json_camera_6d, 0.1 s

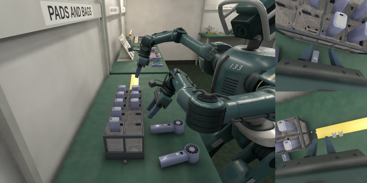R -4 -103 1010, -31 85 43, 1 -45 89, 28. L 58 97 773, -54 76 37, -2 -46 89, 52. Base. Camera 1351, -2 -89 -45
{"right": {"position": [-0.004, -0.103, 1.010], "rotation": [-0.952, -0.279, -0.128, 0.011, -0.447, 0.895], "gripper": 0.028}, "left": {"position": [0.058, 0.097, 0.773], "rotation": [-0.844, -0.468, -0.262, -0.023, -0.456, 0.890], "gripper": 0.052}, "base": [0.000, 0.000, 0.000]}

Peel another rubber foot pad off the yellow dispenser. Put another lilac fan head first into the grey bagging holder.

{"right": {"position": [-0.001, -0.094, 1.054], "rotation": [-0.951, -0.282, -0.130, 0.011, -0.449, 0.894], "gripper": 0.028}, "left": {"position": [0.064, 0.104, 0.774], "rotation": [-0.920, -0.338, -0.200, -0.025, -0.458, 0.888], "gripper": 0.052}, "base": [0.000, 0.000, 0.000]}
